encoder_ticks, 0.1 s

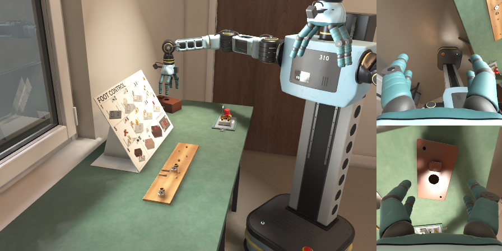R joints 88 105 -95 66 -86 84 -64, 242 -722 108, 0 1 -100, -91 -41 0, 104, tips 19 -60 131, 19 60 131, -19 60 131, -19 -60 131. L joints 150 25 -127 70 -40 104 -57, 468 186 452, 0 0 -100, 0 -100 0, 112, tips 19 66 131, 19 -66 131, -19 -66 131, -19 66 131. Torso joints 576. Base. Camera 1296 595 617, -62 -68 -39, -75 67 2
3048,3245,963,2799,1066,2999,1324,104,19,-60,131,19,60,131,-19,60,131,-19,-60,131,3749,2335,600,2849,1590,3235,1405,112,19,66,131,19,-66,131,-19,-66,131,-19,66,131,576,0,0,2048

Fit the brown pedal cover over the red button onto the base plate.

3037,3203,947,2749,1079,2976,1411,104,19,-59,131,19,60,131,-19,60,131,-19,-60,131,3749,2335,600,2849,1590,3235,1405,112,19,66,131,19,-66,131,-19,-66,131,-19,66,131,576,0,0,2048
